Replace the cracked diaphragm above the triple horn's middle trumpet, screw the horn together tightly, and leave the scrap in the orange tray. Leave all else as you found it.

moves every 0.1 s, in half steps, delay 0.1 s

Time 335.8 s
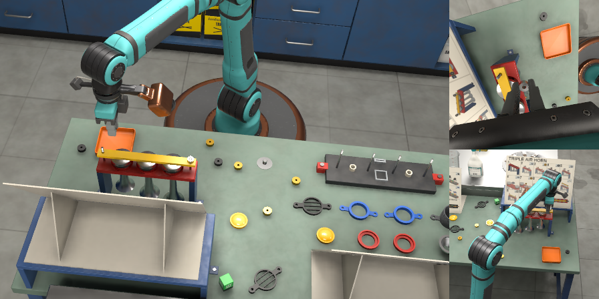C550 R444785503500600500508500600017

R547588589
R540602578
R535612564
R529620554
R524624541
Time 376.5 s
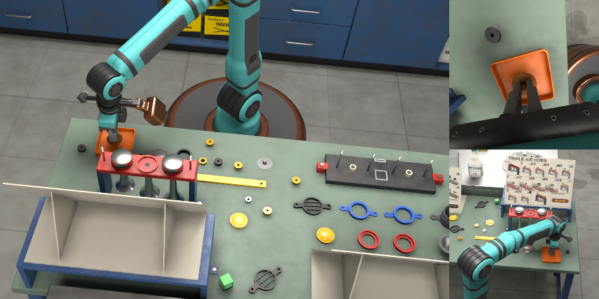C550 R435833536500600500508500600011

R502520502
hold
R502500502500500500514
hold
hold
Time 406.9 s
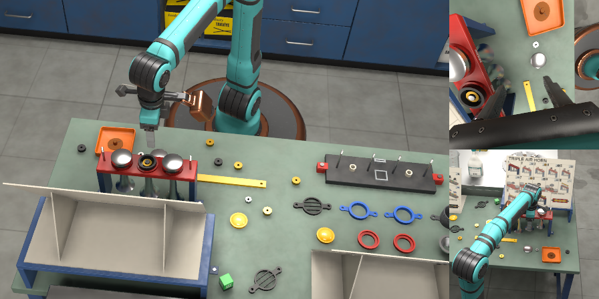C550 R469801514500600500509500600071

R505616552
R504614538
R505608526
R503588514
R504566508
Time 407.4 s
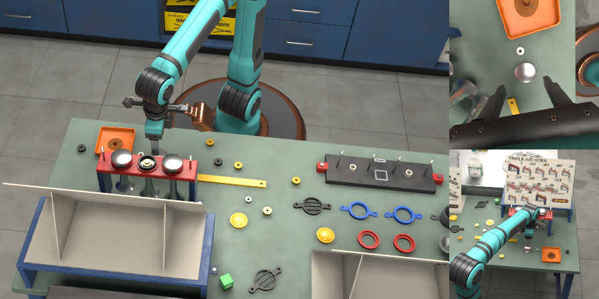C550 R470825524500600500509500600071

R502536504
hold
hold
hold
R500508500
R500518500
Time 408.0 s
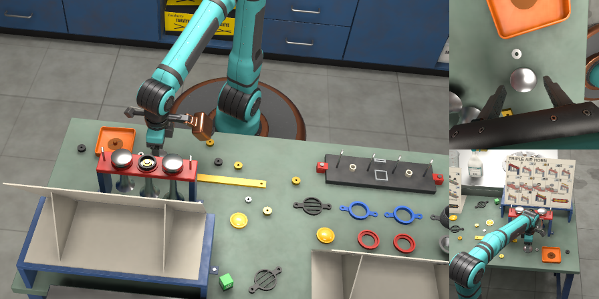C550 R470834525500600500509500600071

R500528500
R502528502
R502522502
R502516502
hold
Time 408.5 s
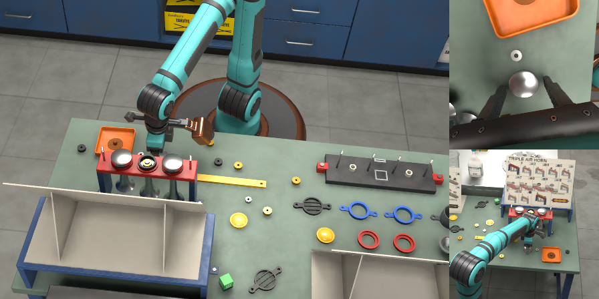C550 R470839525500600500509500600071

hold
hold
R502496502498500500478
hold
hold
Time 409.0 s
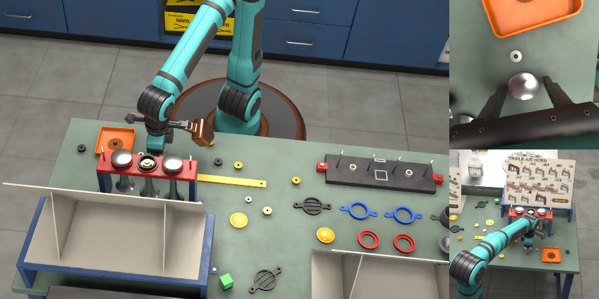C550 R470840525500600500509500600062

hold
hold
R502498502500500500493
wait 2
R500478500
R500454500
R500418496
R500394492
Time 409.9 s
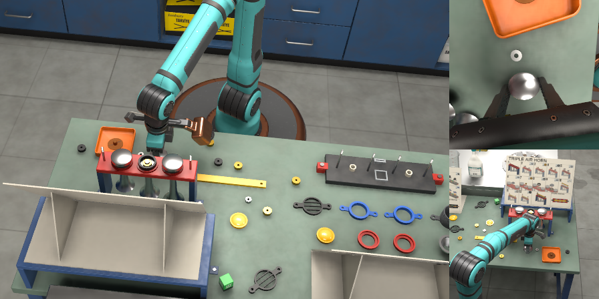C550 R470838524500600500509500600055

R499378482
R499374472
R498378458
R497382446
R496392432
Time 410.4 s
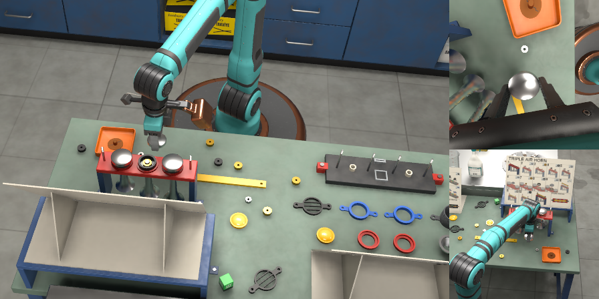C550 R469814520500600499509501600055

R492402419
R491418405
R492434395
R492456391
R491478397
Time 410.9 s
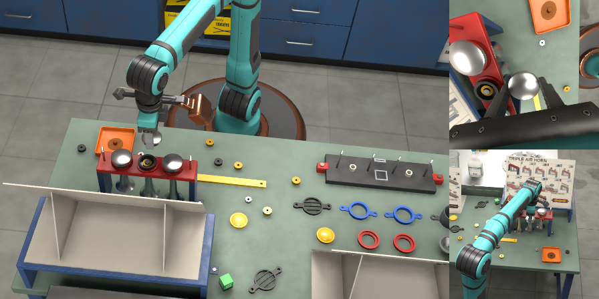C550 R468795503500600500509500600055

R494498418
R497510444
R499510472
hold
R502500498
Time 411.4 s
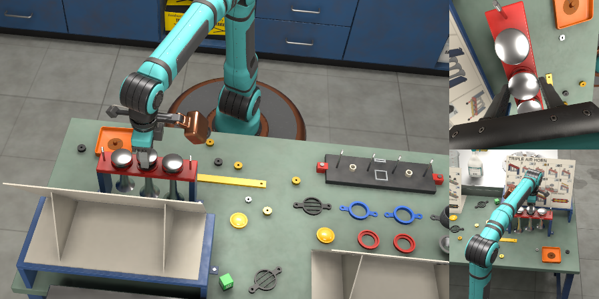C550 R466794487500600500509500600055

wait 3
R502498502
R502500502
R502502502500498502500
R502504502
R502506502
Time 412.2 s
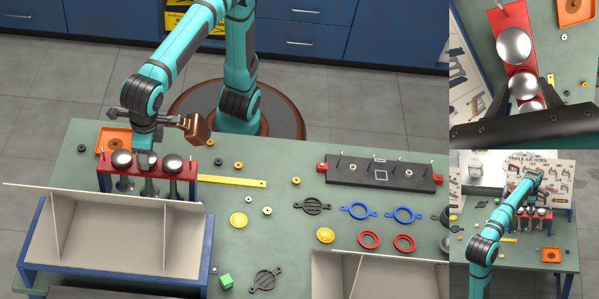C550 R466795486500600499509500600055

R502508502
R502508502
hold
hold
hold
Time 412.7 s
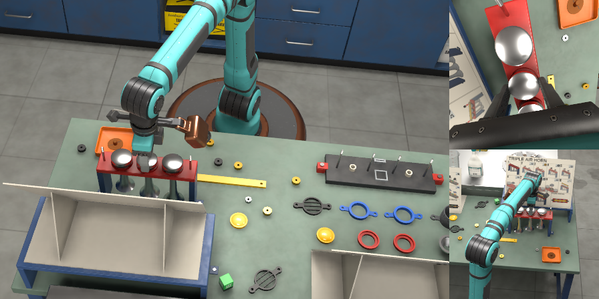C550 R466797486500600500508500600055

R502498502500500500516
hold
hold
R502498502
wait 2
R504482502
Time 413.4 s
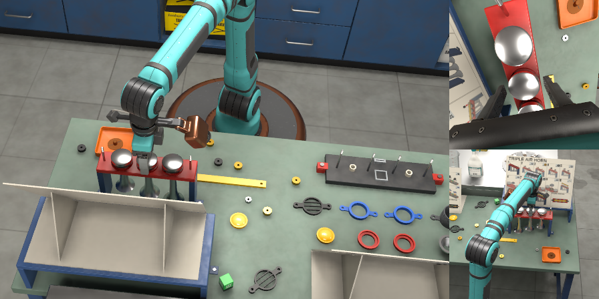C550 R466797486500600500508500600071

R512466505500500500467
R537458514
R569462526
R602478538
R624490545
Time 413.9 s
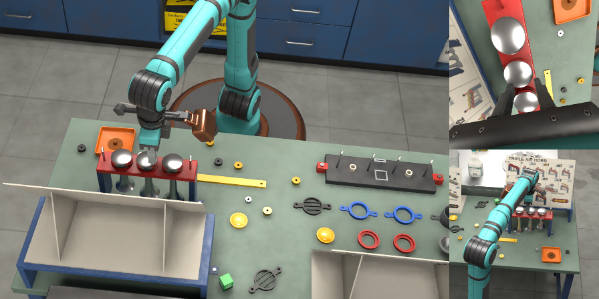C550 R473791489500600500508500600038

R634508547
R634524547
R630540547
R624556545
R614574542
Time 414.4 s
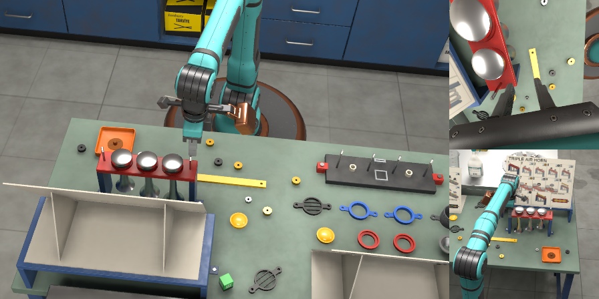C550 R499795498499600500508500600038

R600590537
R578602530
R557606521
R533592514
R518572507
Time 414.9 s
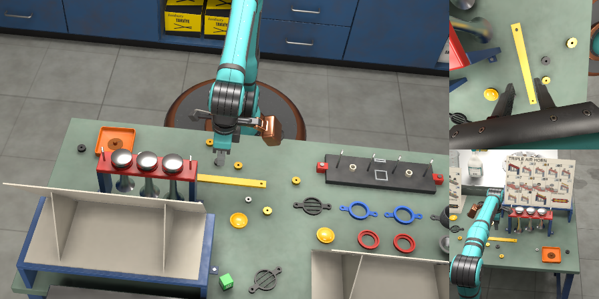C550 R517815504499600500508500600038

R506542504
hold
hold
hold
hold
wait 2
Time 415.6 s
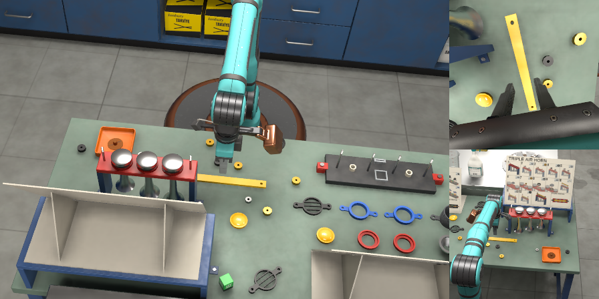C550 R518822505500600500508500600038

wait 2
R500518502500502500500
R500538502
R500564502
R500574502
R500574502
R500564502
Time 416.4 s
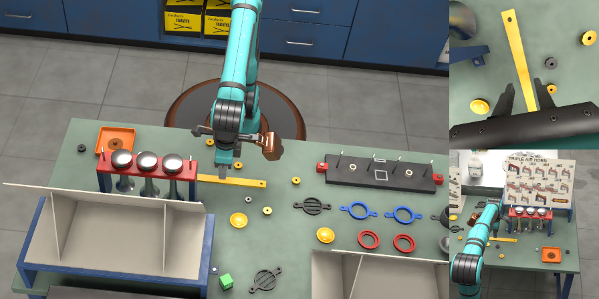C550 R518831505500600500509500600038

R502544502
R502524502
hold
hold
hold
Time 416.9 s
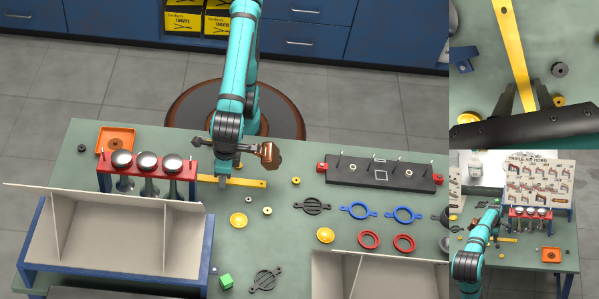C550 R518840505500600500509500600038

R500498502500500500475
hold
hold
hold
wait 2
R500474502
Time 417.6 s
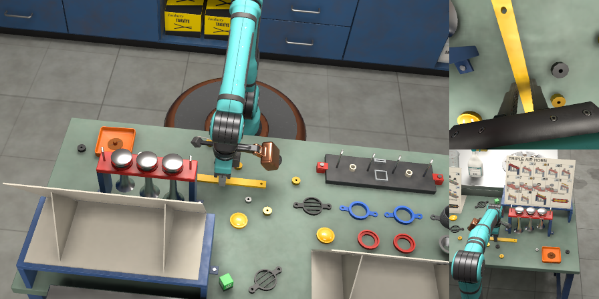C550 R518840505500600500509500600023

R498446500
R494406498
R486378495
R476364493
R466360490
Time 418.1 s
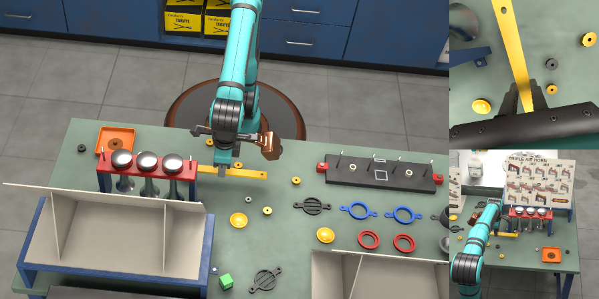C550 R517826504500600500509500600023

R453364485
R441368481
R425378476
R415388473
R402402469
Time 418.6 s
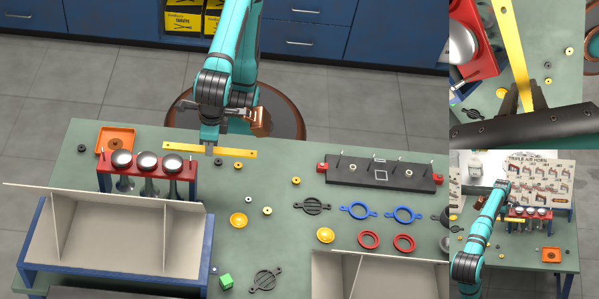C550 R506798500500600500509500600023

R390414464
R380432460
R374448459
R374470459
R382488462
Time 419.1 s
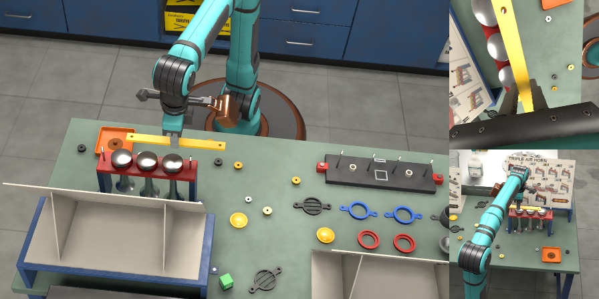C550 R482783492501600500509500600023

R408506469
R435516479
R466514490
hold
hold
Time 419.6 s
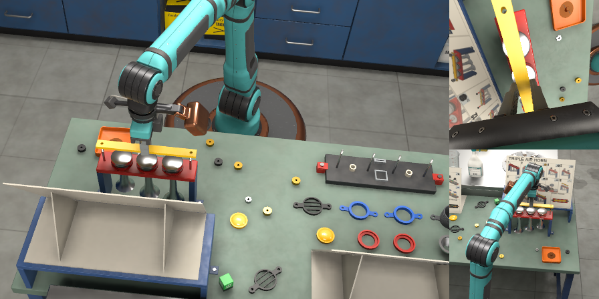C550 R466785486500600500509500600023

hold
hold
hold
R504498502
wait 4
R504498502
R504502502500498500500
R504506502
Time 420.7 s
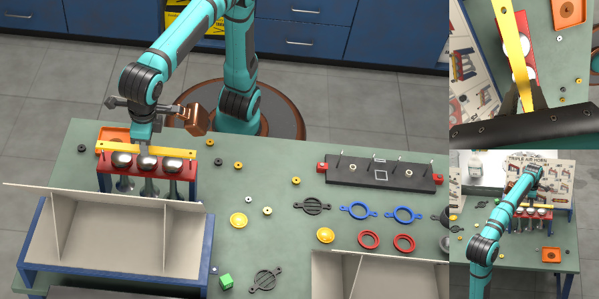C550 R466785486500600500509500600023

R502508502
R502510502
R502510502
R502512502
R502510502
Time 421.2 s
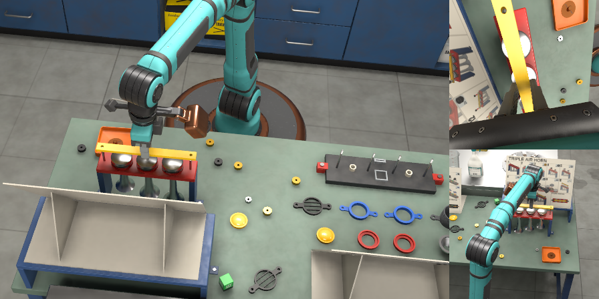C550 R466787486500600500508500600023

R502510502
R502510502
R502510502
R502512502
R502512502
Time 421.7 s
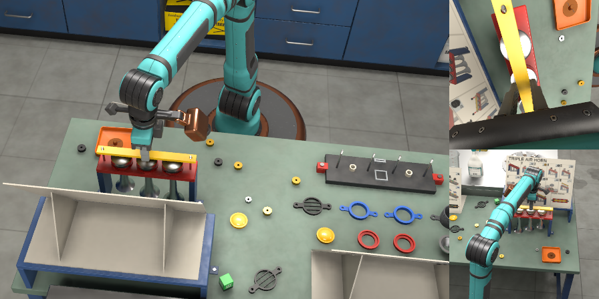C550 R466790486500600500508500600023

R502512502
R502512502
R502512502
hold
R502496502500500500500
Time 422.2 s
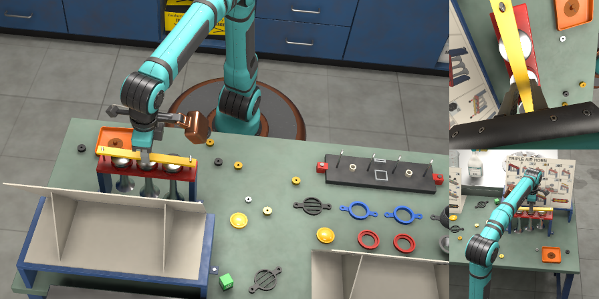C550 R466792486499600500508500600023

hold
hold
hold
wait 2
R502492502500500500500
R502488502
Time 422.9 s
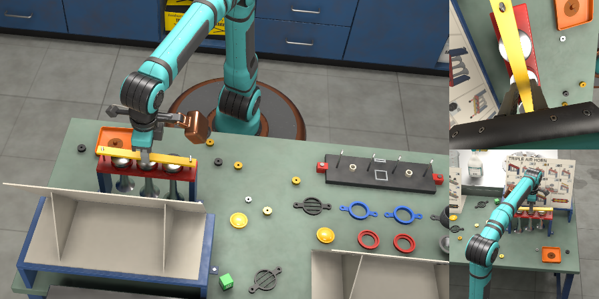C550 R466792486499600500508500600023

hold
hold
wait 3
R504498502500502500500
R504502502
R504506502
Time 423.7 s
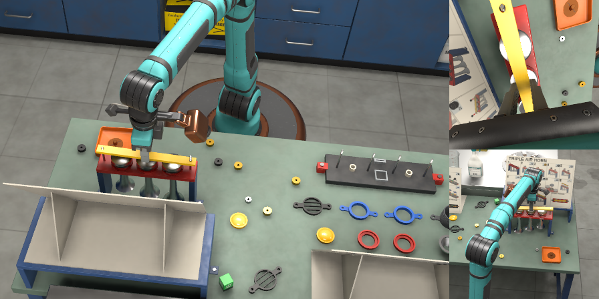C550 R466791486499600500508500600023

R502508502
R502510502
R502508502
R502506502500500500500
R502502502
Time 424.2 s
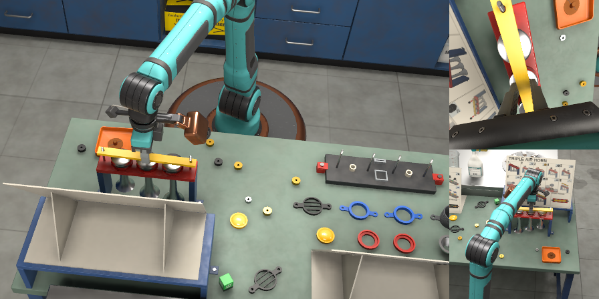C550 R466793486500600500509500600023

hold
hold
R502500502500500502514
hold
hold
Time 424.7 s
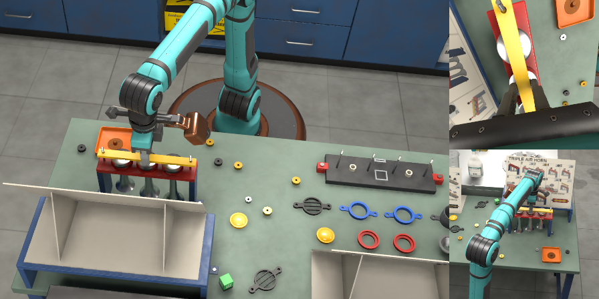C550 R466794486501600500509500600036

hold
hold
hold
R502482504
R499468510
R494462536
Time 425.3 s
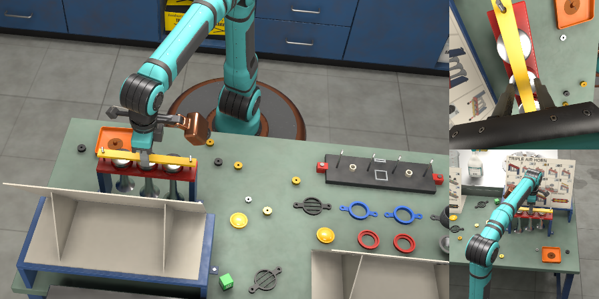C550 R466793487500600500509500600037

R486470567500500500494
R479492599
R472516619
R472546621
R472566617
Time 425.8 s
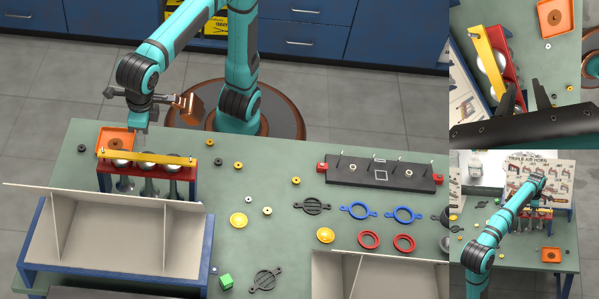C550 R462791502500600500509500600031

R476586603
R481602589
R486616571
R489624555
R492624540
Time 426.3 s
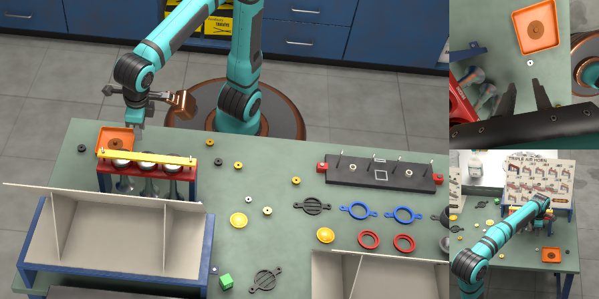C550 R457811521500600500509500600031

R495616528500498500500
R499594516
R502570508
R502538504
R502516502
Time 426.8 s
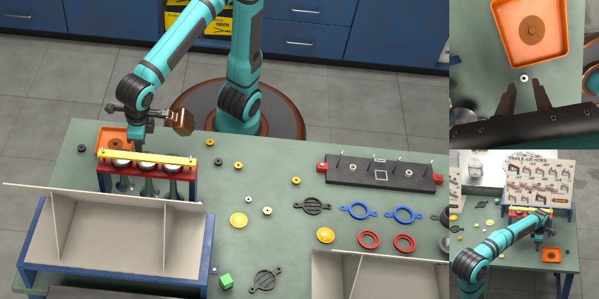C550 R456832526500600500508500600031

R502502502
hold
hold
R502510502
R500520502
R500530502
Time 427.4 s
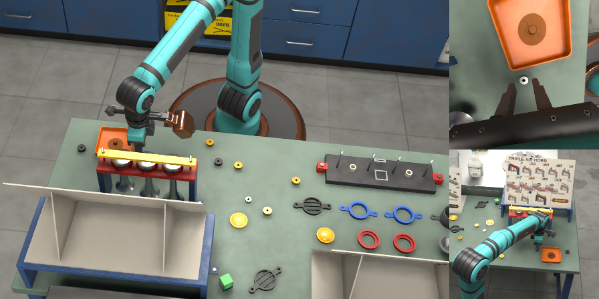C550 R456834526500600500508500600031

R500530502
R502524502
R502514502
R502506500
hold
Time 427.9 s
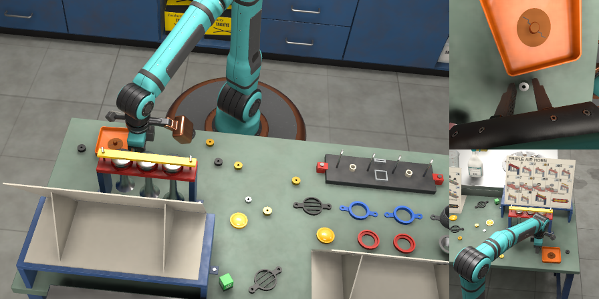C550 R456840526500600500508500600031

hold
R502498502500500500479
hold
hold
hold
hold
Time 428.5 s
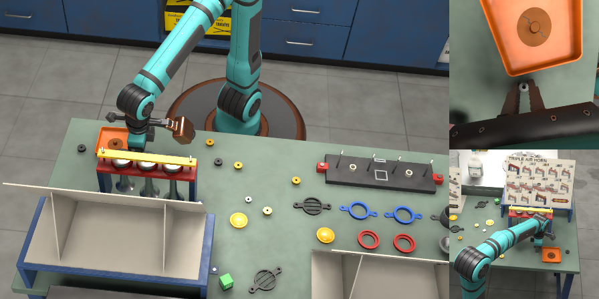C550 R456840526500600500508500600017

R502496502500500502493
hold
hold
hold
R502474500
R500446500
